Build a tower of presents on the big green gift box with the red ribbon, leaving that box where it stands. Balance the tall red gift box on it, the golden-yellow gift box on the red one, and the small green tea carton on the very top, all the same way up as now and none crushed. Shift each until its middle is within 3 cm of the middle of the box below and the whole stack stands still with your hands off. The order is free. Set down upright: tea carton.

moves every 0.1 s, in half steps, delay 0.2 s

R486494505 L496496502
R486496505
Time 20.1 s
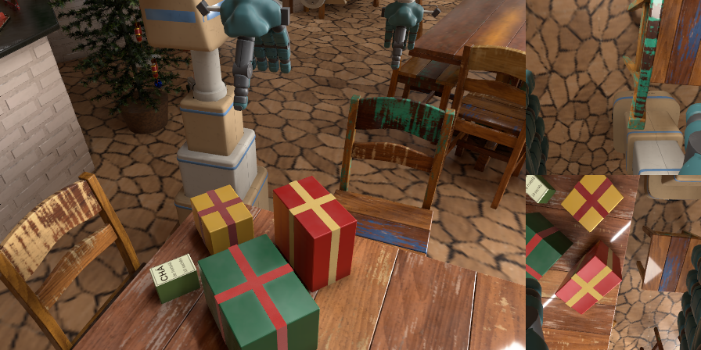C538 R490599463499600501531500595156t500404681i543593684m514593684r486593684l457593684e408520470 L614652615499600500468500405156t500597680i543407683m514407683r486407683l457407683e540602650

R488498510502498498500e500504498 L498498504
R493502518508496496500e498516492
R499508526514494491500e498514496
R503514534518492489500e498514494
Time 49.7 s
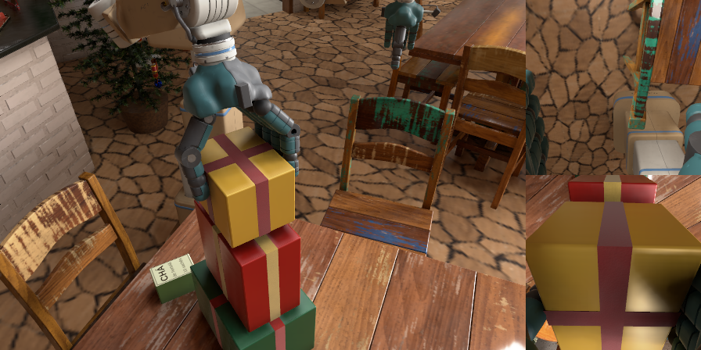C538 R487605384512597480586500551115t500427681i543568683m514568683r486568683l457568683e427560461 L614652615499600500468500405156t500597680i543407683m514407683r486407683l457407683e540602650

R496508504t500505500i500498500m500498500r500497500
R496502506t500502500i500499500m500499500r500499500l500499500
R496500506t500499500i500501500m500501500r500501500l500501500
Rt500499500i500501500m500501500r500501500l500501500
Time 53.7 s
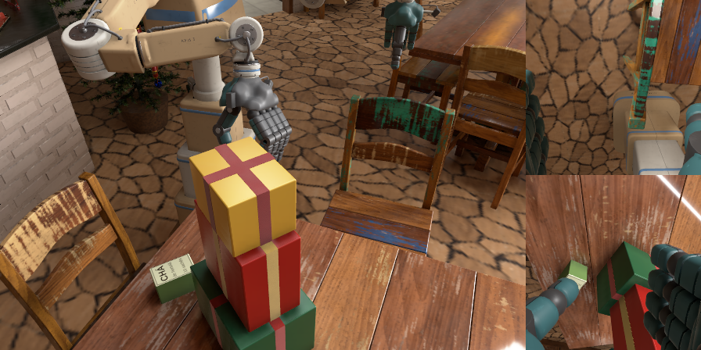C538 R482645448497595470586487450077t500447681i543550684m514550684r486550684l457550684e401580469 L614651615499600500468500405156t500597680i543407683m514407683r486407683l457407683e540602650

R434560455498530496500
R434556451498530494500
R436554446498528494500
R436550444498526496500
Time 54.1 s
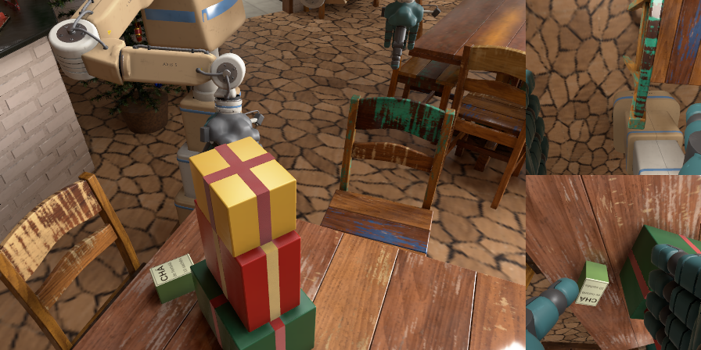C538 R469660438493595470572484432078t500447681i543550684m514550684r486550684l457550684e393580472 L614651615499600500468500405156t500597680i543407683m514407683r486407683l457407683e540602650

R436548442498524496500
R434548441498524496500
R436546440498522496500
R440544444498520496500
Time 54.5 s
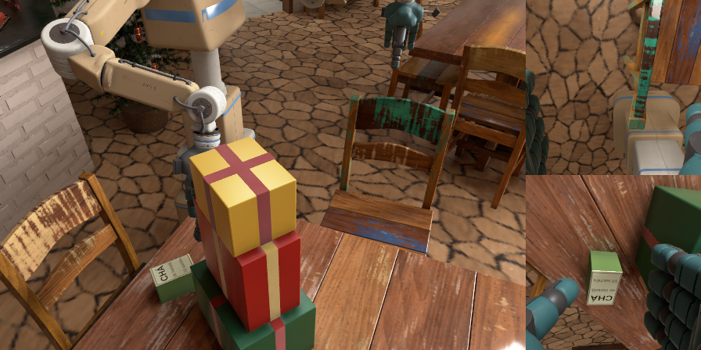C538 R455672425489595472557482420078t500447681i543550684m514550684r486550684l457550684e389581474 L614652615499600500468500405156t500597680i543407683m514407683r486407683l457407683e540602650

R452536456498514498500
R469526471498508498500
R485510487498504498500
hold
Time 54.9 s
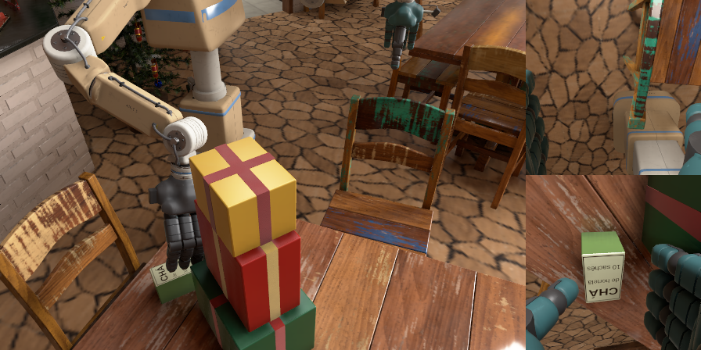C538 R444681415488595473547482413078t500447681i543550684m514550684r486550684l457550684e388586476 L614652615499600500468500405156t500597680i543407683m514407683r486407683l457407683e540602650

R498494502
hold
hold
hold
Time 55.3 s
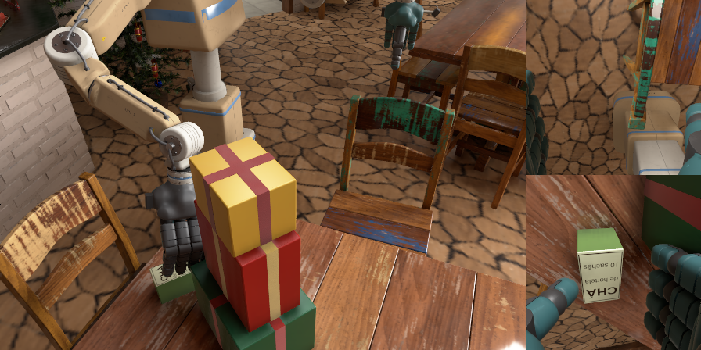C538 R444682414488595472546481413077t500447681i543550684m514550684r486550684l457550684e388586476 L614652616499600500468500405156t500597680i543407683m514407683r486407683l457407683e541602650

R500496502
R502496500
hold
hold
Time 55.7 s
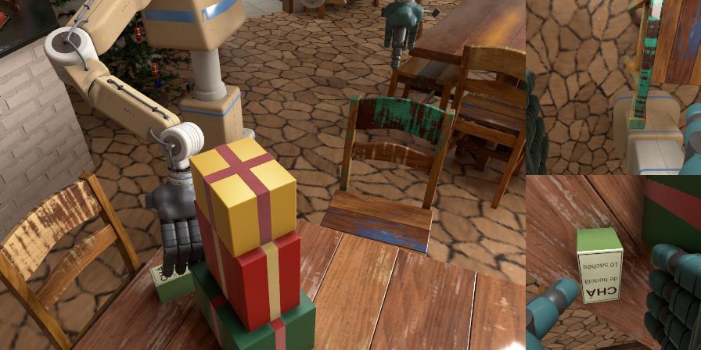C538 R444682414488595472546481413077t500447681i543550684m514550684r486550684l457550684e388586476 L614651615499600500468500405156t500597680i543407683m514407683r486407683l457407683e541602650

hold
R492510502i500501500
R486528501i500501500
R478550499500502502500
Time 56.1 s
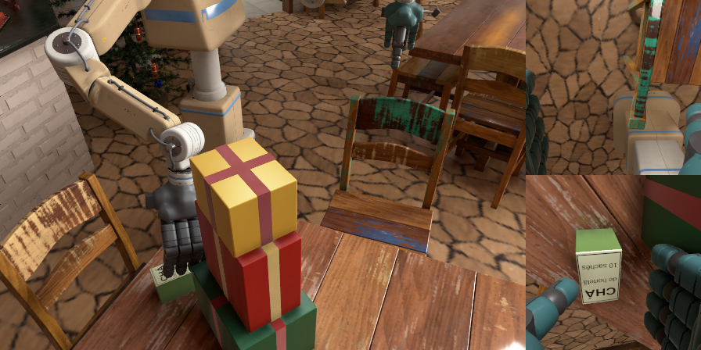C538 R444683414488595472546481413078t500447681i543550684m514550684r486550684l457550684e388587477 L614652615499600500468500405156t500597680i543407683m514407683r486407683l457407683e541602650

R476560499
R478558499
R484546499498500500500
R490532498
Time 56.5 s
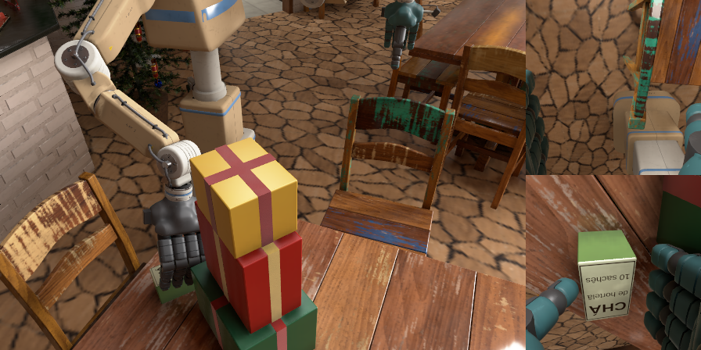C538 R440696413487595473546482413078t500447681i543550684m514550684r486550684l457550684e391597481 L614652615499600500468500405156t500597680i543407683m514407683r486407683l457407683e540602650

R492522500
R496508502
hold
R498496502
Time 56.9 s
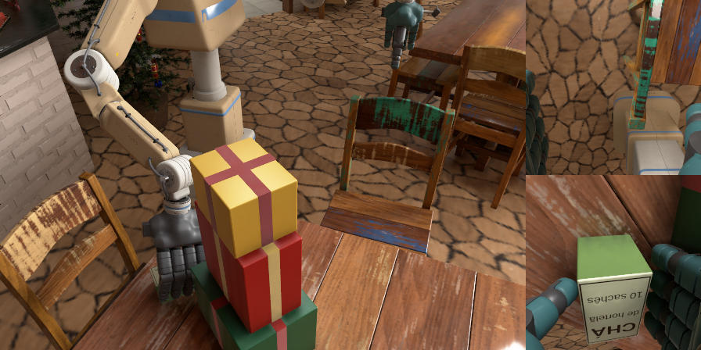C538 R438702413487595472546481413078t500447681i543550684m514550684r486550684l457550684e392602483 L614652615499600500468500405156t500597680i543407683m514407683r486407683l457407683e540602650

R498496502
Rt500502500i500497500m500497500r500497500l500497500
Rt500508500i500492500m500492500r500492500l500492500
R498492502t500512500i500488500m500488500r500488500l500488500
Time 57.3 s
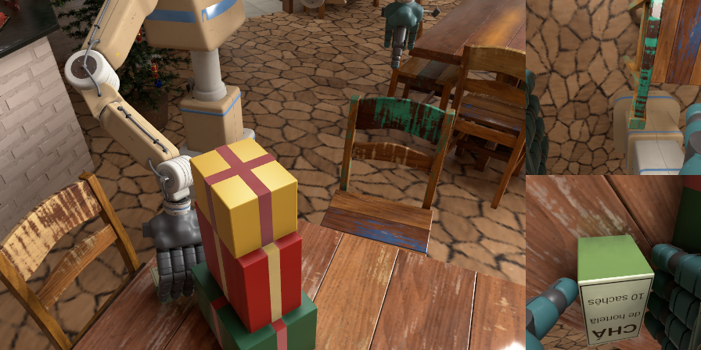C538 R438702413487595472546481413077t500447681i543550684m514550684r486550684l457550684e392602483 L614652615499600500468500405156t500597680i543407683m514407683r486407683l457407683e540602650

Rt500512500i500488500m500488500r500488500l500488500
Rt500512500i500487500m500487500r500487500l500487500
Rt500500499i500487500m500487500r500487500l500492500
Rt500503499i500500499m500500499r500500499l500500499
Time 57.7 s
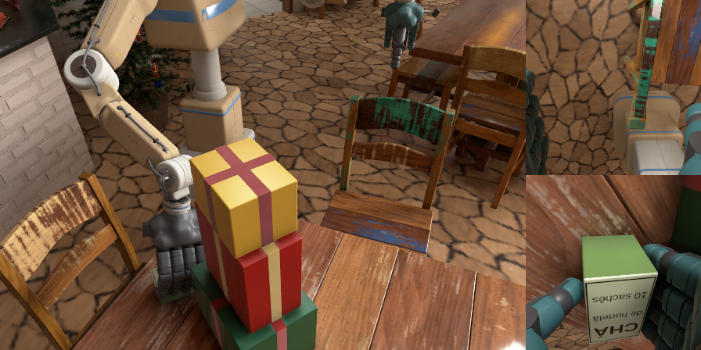C538 R438701413487595472546481413057t500455681i543538684m514538684r486538684l457538684e392601483 L614652615499600500468500405156t500597680i543407683m514407683r486407683l457407683e540602650

Rt500506499
Ri500503499m500503499r500503499l500503499
Rt500507499
R498494502t500505499
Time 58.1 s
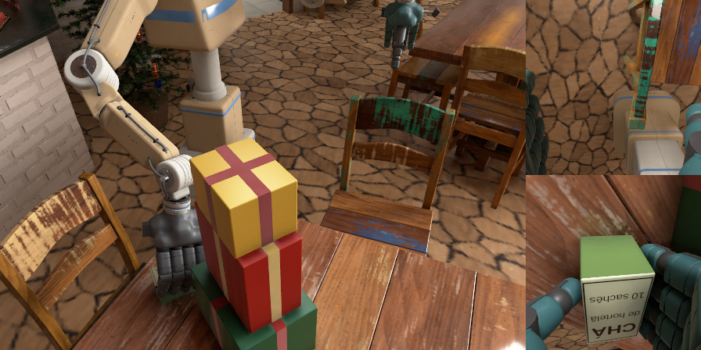C538 R438701413487595472546481413058t500455681i543538684m514538684r486538684l457538684e392601483 L614652615499600500468500405156t500597680i543407683m514407683r486407683l457407683e541602650

R498482502
R500468506
R511454518500498500500
R523444531500494500500
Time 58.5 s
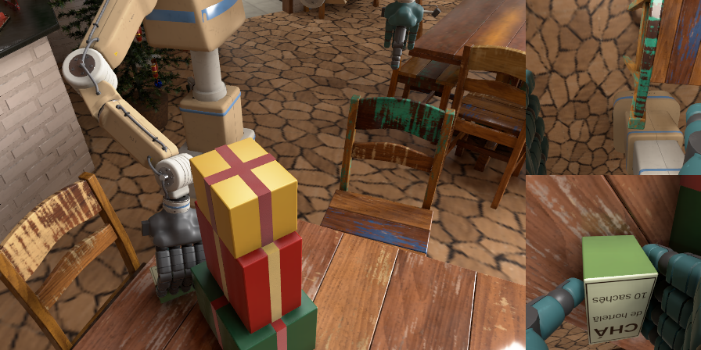C538 R438699413487595472546481413057t500456681i543539684m514539684r486539684l457539684e391599482 L614652615499600500468500405156t500597680i543407683m514407683r486407683l457407683e540602650

R538436547500490500500
R548434558500488502500
R554430562500488502500
R556428562502486500500
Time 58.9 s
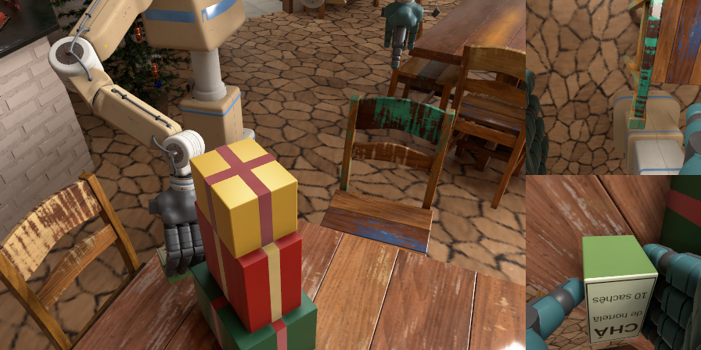C538 R446686422489595471551480417057t500456680i543539684m514539684r486539684l457539684e386591480 L614652615499600500468500405156t500597680i543407683m514407683r486407683l457407683e541602650

R556428560502484500500
R554426558502484500500
R556422554502484500500
R556420550502484502500
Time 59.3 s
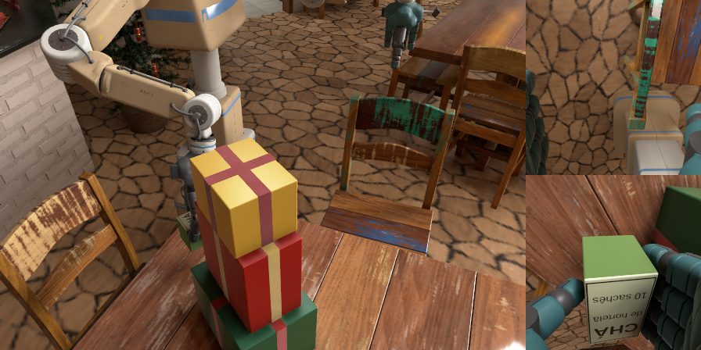C538 R459671434493595470560480423057t500456680i543539684m514539684r486539684l457539684e387582475 L614652615499600500468500405156t500597680i543407683m514407683r486407683l457407683e541602650

R556418546502482502500
R556414544500482500500
R554410538500482500500
R549408532502480500500
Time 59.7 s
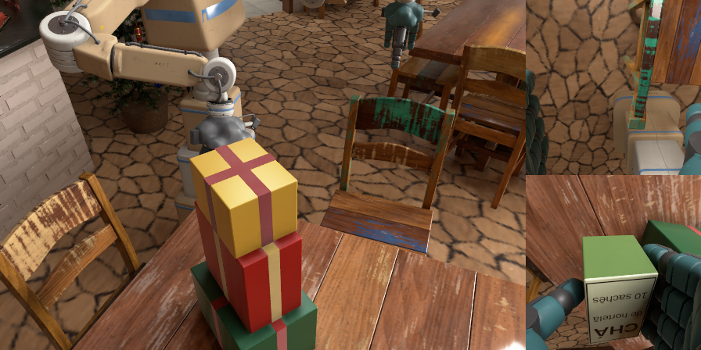C538 R471654444496595469570480431057t500456680i543539684m514539684r486539684l457539684e392574470 L614652615499600500468500405156t500597680i543407683m514407683r486407683l457407683e540602650

R549404526502480500500
R547402520500480500500
R545400512500480500500
R542398504500480500500
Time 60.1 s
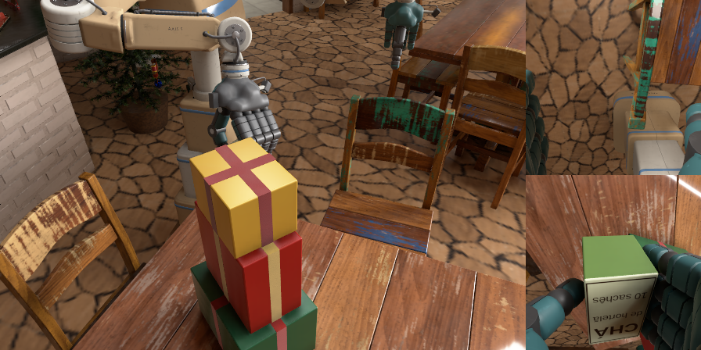C538 R483635450500595469580481443057t500456680i543539684m514539684r486539684l457539684e400560465 L614652615499600500468500405156t500597680i543407683m514407683r486407683l457407683e540602650

R538394495502480500500
R531396483502480498500
R525396471500480498500
R519398463500482498500
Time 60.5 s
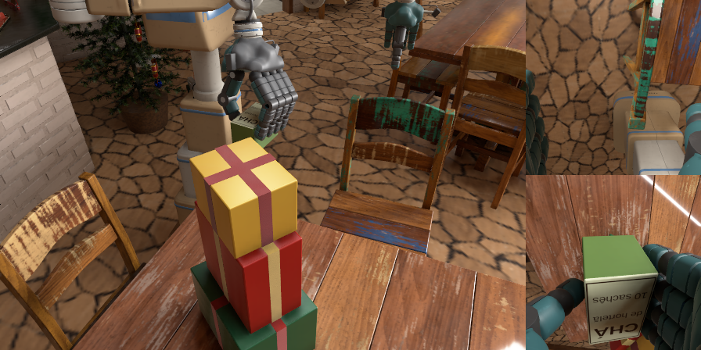C538 R492614449505595470588482456057t500456680i543539684m514539684r486539684l457539684e406544464 L614652615499600501468500405156t500597680i543407683m514407683r486407683l457407683e540602650

R510402454500482498500
R504408444500480500500
R497414434500480500500
R489424428500482498500
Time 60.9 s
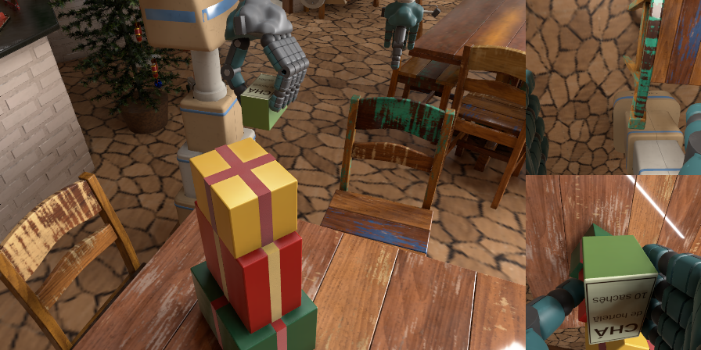C538 R497593438509595471593482469057t500456680i543539684m514539684r486539684l457539684e408532466 L614652616499600500468500405156t500597680i543407683m514407683r486407683l457407683e540602650

R483432421498484498500
R479436417496484500500
R477450413498484500500
R474462409498486500500
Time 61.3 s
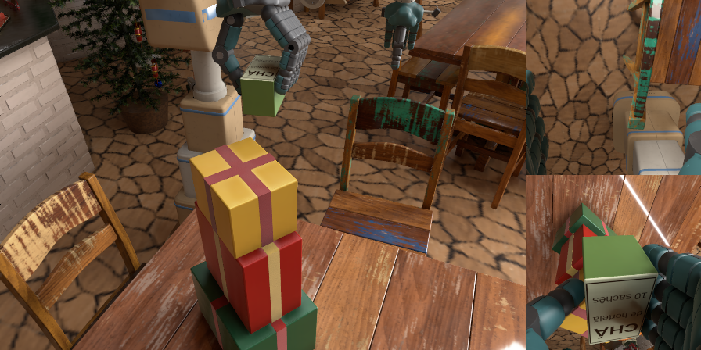C538 R497578420514595473596481482057t500456680i543539684m514539684r486539684l457539684e411536464 L614651615499600500468500405156t500597680i543407683m514407683r486407683l457407683e540602650

R470474405498486500500
R468488407498486502500
R468512411496488502500
R473532421496490500500
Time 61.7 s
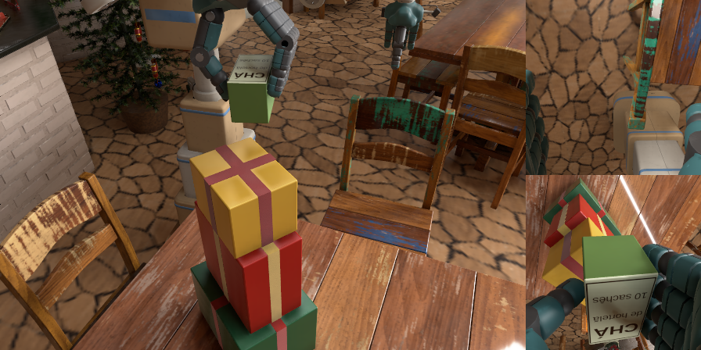C538 R492572398518595476598480494057t500456680i543539684m514539684r486539684l457539684e421545461 L614652615499600500468500405156t500597680i543407683m514407683r486407683l457407683e540602650

R480544449496494502500
R487546476496496502500
R494528496
R494506504
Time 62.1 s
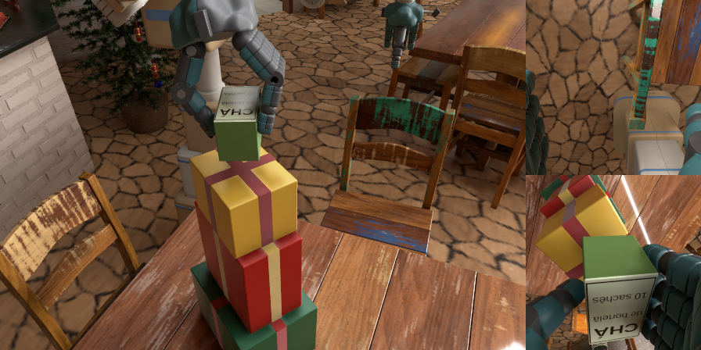C538 R488581385519596477598481500057t500456680i543539684m514539684r486539684l457539684e427549461 L614652615499600500468500405156t500597680i543407683m514407683r486407683l457407683e540602650

R494496506
R494498506498500500500
hold
hold
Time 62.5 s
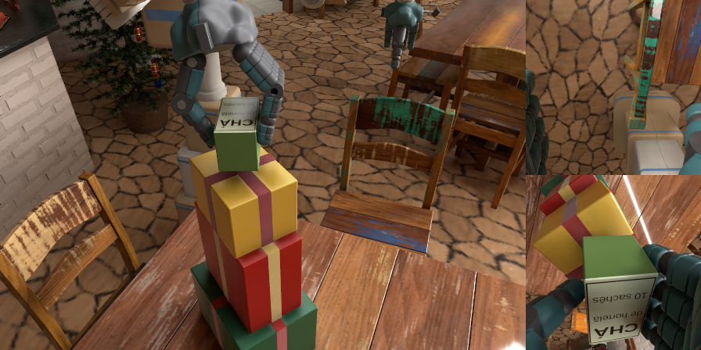C538 R488582385518595476598481500057t500456680i543539684m514539684r486539684l457539684e425550461 L614652616499600500468500405156t500597680i543407683m514407683r486407683l457407683e540602650

R496508504
R494520506
R494524506
R494518504
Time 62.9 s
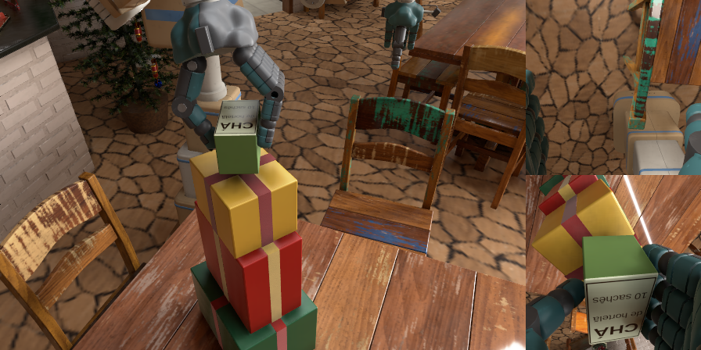C538 R488585385518595476598481500057t500456680i543539684m514539684r486539684l457539684e425551461 L614652615499600500468500405156t500597680i543407683m514407683r486407683l457407683e540602650

R494514506
R494510506t500503500
R496504506t500501500i500499500m500499500r500499500l500499500
Rt500499500i500501500m500501500r500501500l500501500
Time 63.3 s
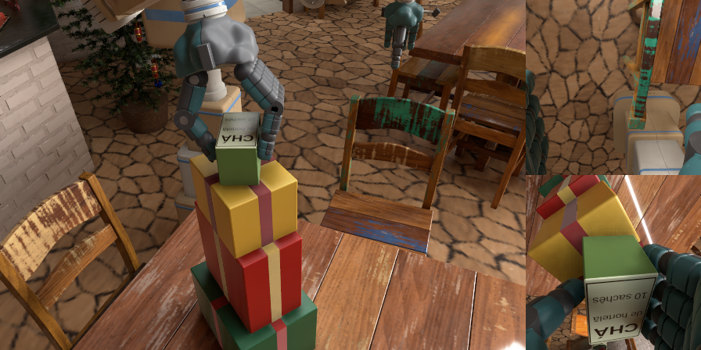C538 R488589385518595476598481500057t500456680i543539684m514539684r486539684l457539684e423552461 L614652615499600500468500405156t500597680i543407683m514407683r486407683l457407683e540602650

Rt500499500i500502500m500502500r500502500l500502500
Rt500498500i500503500m500503500r500503500l500503500
Rt500497500i500503500m500503500r500503500l500503500
Rt500495500i500504500m500504500r500504500l500504500
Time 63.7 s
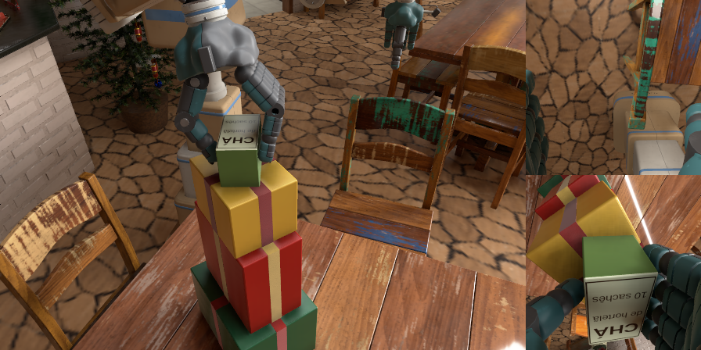C538 R488589385518595476598481500060t500455681i543541684m514541684r486541684l457541684e423552461 L614652615499600500468500405156t500597680i543407683m514407683r486407683l457407683e540602650

Rt500497500i500504500m500504500r500504500l500504500
hold
R492496508
R492498510
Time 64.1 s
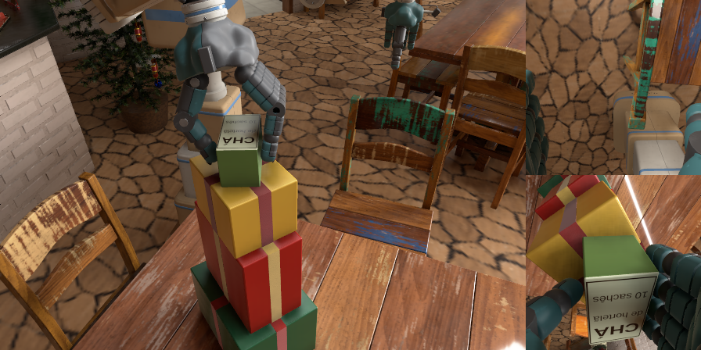C538 R488589385518595476598481500067t500452681i543545684m514545684r486545684l457545684e423552461 L614652615499600500468500405156t500597680i543407683m514407683r486407683l457407683e540602650

R492496508
hold
hold
hold
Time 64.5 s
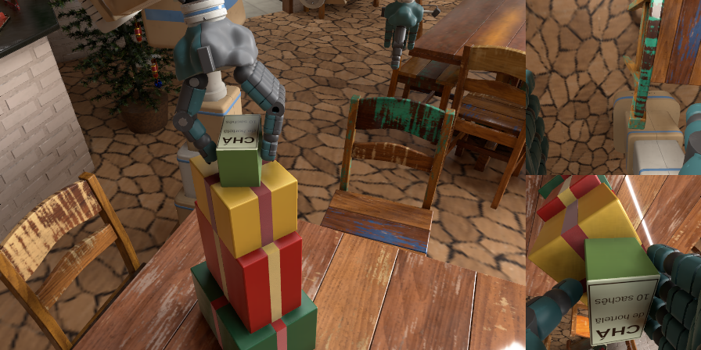C538 R487589385518595476598481500067t500452681i543545684m514545684r486545684l457545684e422552461 L614652615499600500468500405156t500597680i543407683m514407683r486407683l457407683e540602650

R494484508t500496500i500504500m500504500r500504500l500504500
R494468510t500491500i500509500m500509500r500509500l500509500
R494452512t500487500i500513500m500513500r500513500l500513500
R493440516i500510500m500510500r500510500l500510500
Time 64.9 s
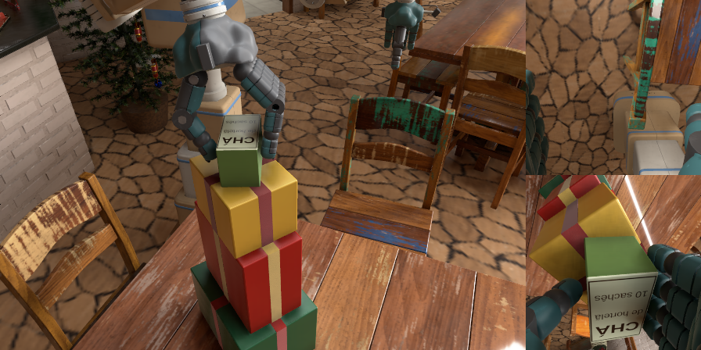C538 R487586386519595476598481501073t500449681i543548684m514548684r486548684l457548684e422551461 L614652615499600500468500405156t500597680i543407683m514407683r486407683l457407683e540602650

R491428526
R490424540
R484436557
R479452569
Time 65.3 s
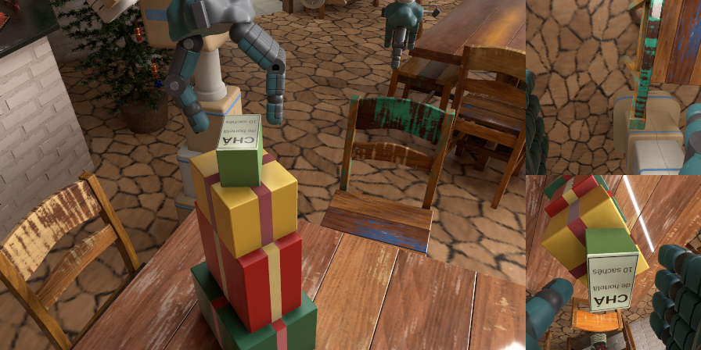C538 R487572390519595476598481501092t500440681i543558684m514558684r486558684l457558684e422545461 L614652615499600501468500405156t500597680i543407683m514407683r486407683l457407683e540602650

R479470565500500500500
R482480551
R489492530
hold
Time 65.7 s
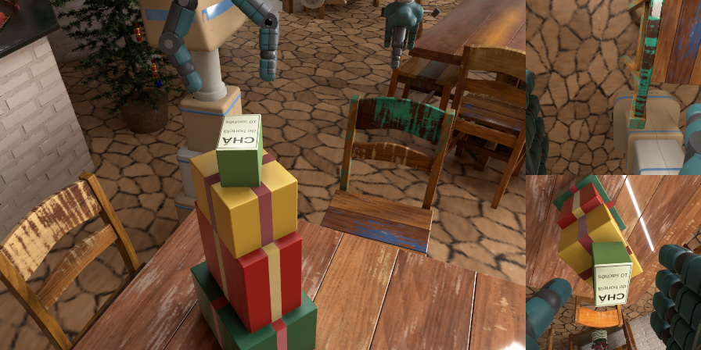C538 R484565402518595475598482500093t500439681i543558684m514558684r486558684l457558684e410531466 L614651616499600500468500405156t500597680i543407683m514407683r486407683l457407683e540602650

hold
hold
hold
hold
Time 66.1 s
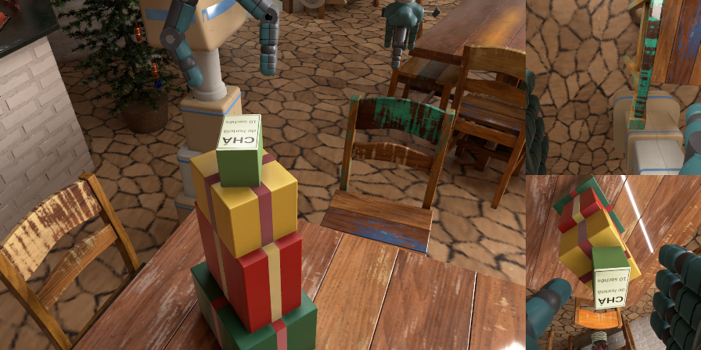C538 R485565402518595476598481500093t500439681i543558684m514558684r486558684l457558684e409529466 L614652615499600500468500405156t500597680i543407683m514407683r486407683l457407683e540602650

hold
hold
hold
hold
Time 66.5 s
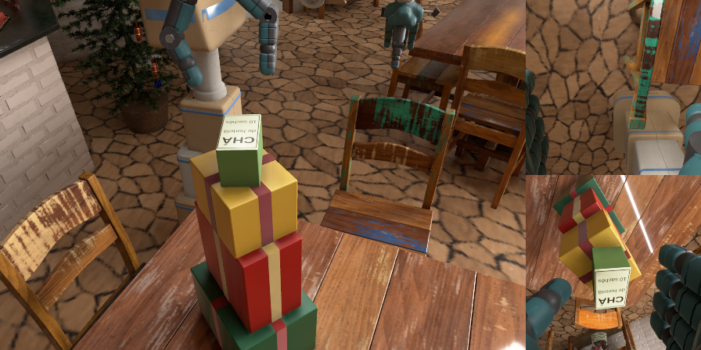C538 R485565403518595476598481500093t500439681i543558684m514558684r486558684l457558684e409529466 L614652616499600500469500405156t500597680i543407683m514407683r486407683l457407683e540602650

hold
hold
R488498510
hold
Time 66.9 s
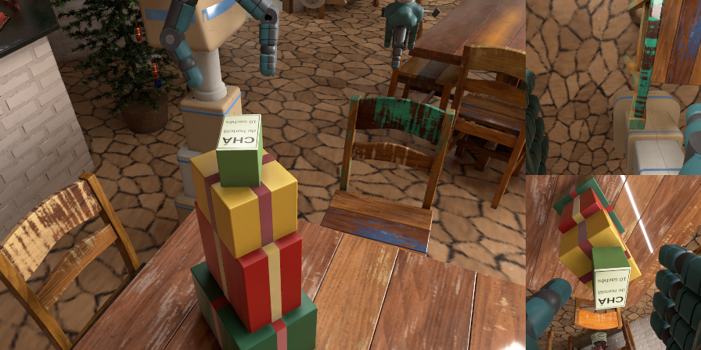C538 R485565402518595476598481500093t500439681i543558684m514558684r486558684l457558684e409529466 L614652615499600500468500405156t500597680i543407683m514407683r486407683l457407683e540602650

hold
hold
hold
hold
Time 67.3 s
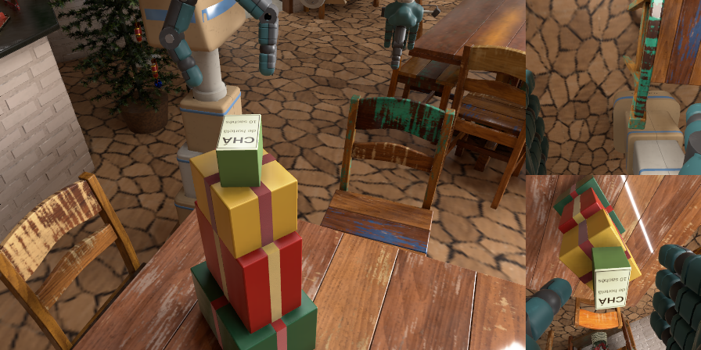C538 R485565402518595476598481500093t500439681i543558684m514558684r486558684l457558684e409529467 L614652615499600500468500405156t500597680i543407683m514407683r486407683l457407683e540602650

hold
hold
hold
hold
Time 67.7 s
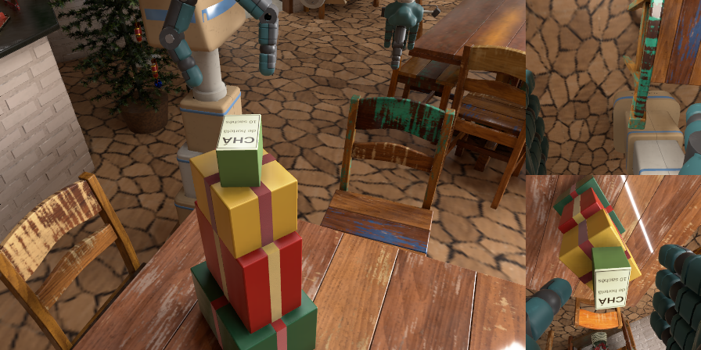C538 R485565402518595476598481500093t500439681i543558684m514558684r486558684l457558684e409529467 L614652615499600500468500405156t500597680i543407683m514407683r486407683l457407683e540602650

done
